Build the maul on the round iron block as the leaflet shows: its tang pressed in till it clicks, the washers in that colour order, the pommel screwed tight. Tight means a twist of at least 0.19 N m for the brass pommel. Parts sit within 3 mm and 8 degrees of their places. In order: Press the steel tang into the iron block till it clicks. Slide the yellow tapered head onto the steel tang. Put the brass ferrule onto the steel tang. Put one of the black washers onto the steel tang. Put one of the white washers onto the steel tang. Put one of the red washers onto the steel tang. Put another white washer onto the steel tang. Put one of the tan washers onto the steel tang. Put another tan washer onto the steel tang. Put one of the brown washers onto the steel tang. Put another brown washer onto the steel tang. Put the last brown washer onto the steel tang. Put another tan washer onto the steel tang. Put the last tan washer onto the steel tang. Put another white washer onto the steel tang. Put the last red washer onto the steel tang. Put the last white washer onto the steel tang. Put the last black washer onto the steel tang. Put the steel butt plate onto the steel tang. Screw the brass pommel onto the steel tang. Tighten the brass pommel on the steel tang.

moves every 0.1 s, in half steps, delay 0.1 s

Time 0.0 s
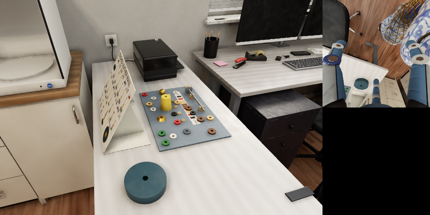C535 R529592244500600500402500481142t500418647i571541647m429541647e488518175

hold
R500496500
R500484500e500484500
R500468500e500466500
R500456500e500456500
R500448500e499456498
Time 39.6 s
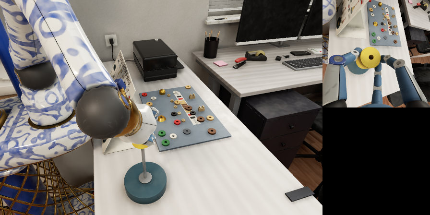C535 R490589350517569570598498479033t500454650i509509647m491511647e435500358

R501602498
R499600498
R499594498
R499584498
R499564498
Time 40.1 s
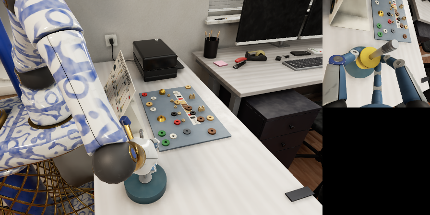C535 R490618350517569570598498479033t500454650i509509647m491510647e445514347

R501542498
R501528498
R499520498
R499512498
hold
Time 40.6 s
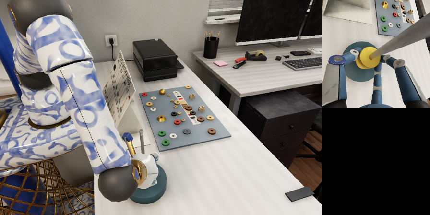C535 R490628350517569570598498478033t500453650i509509647m491510647e447518344

hold
hold
Rt500522496i503498501m498497501
Rt500513500i518507505m483506505
Rt500490503i535516506m469514506
R504498499t500469499i549526500m454523502
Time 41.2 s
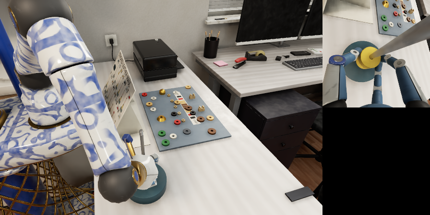C535 R490628350517570570598498478038t500454650i514511650m488513649e447518344

Rt500470497i545526494m458521497
Rt500479495i529517493m470515494
Rt500490497i514508495m481509494
Rt500494498
hold
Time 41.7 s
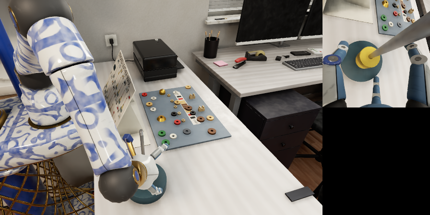C535 R490628350517570570598498478142t500420647i570540647m432540648e448518344

Rt500497499
R500496500t500504500i499499500m502499500
R499480498t500513500i494496500m507496500
R498460494i490494500m510494500
R496434493t500510499i491495499m509495499
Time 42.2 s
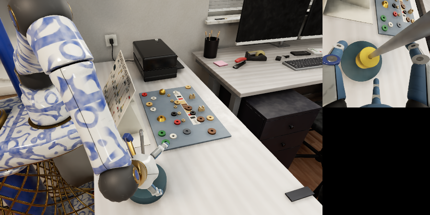C535 R490626349517570570598498478139t500424647i568539647m432539647e447517345

R497412490t500506500i491495499m508495499
R498400494t500505500i491495499m509495499
R501400502t500505500i490494500m510494500
R507420527492496502500t500505500i489494500m511494500
R516446552483492506500t500507500i489494500m511494500
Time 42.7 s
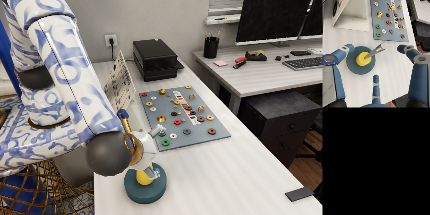C535 R490604348517570569598497478107t500436647i552530646m448530646e440506352

R522476575475490508500t500508500i489494500m510494500
R525500589473490509500t500508500i489494496m510494496
R525516597479492507500t500508500i490494492m510494492
R526524599486494508500t500508500i490494488m511494488
R524532599493494506500t500510498i490494490m511494490
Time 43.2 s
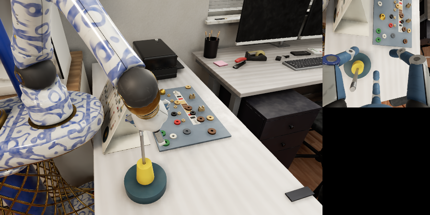C535 R495599367507583555599501486073t500448647i535520642m465520643e438496370

R522534600497496503500t500512492i496498494m504498494
R517534599494496502500t500512489i497498498m503498498
R516534599488494501500t500512489i498498500m502499500
R514534600484494500500t500509496i497498499m503498499
R509536599480492501500t500505501i489494495m511493495
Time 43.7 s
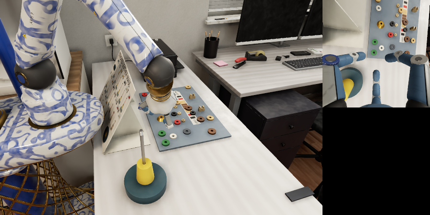C535 R500608393501587549599504490046t500467636i526515633m474515633e443496379

R504536594477490500500t500496502i499500500m501500500
R502536588477486498500t500499497m498501501
R498536579474482494500t500501496
R494534572473478492500t500502498m499501500
R491536568473476492500t500505498i492495496m508495496
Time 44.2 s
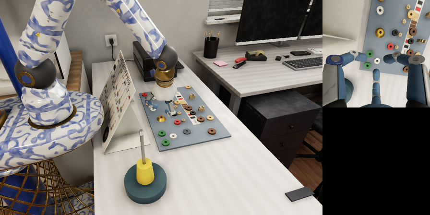C535 R501620418497596527600502503040t500470633i523514632m477513632e448498398

R490538565473476492500t500499500i501500500m499500500
R491540562476478494500t500501500
R490540558478480493500m495503502
R492548548482484494500t500501500
R493556537486488495500
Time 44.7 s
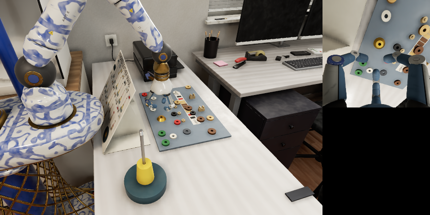C535 R498631434499600505597500523039t500472633i524513632m476513632e451504417

R495554522
R498544509498498499500
R501526502
R500510500
hold
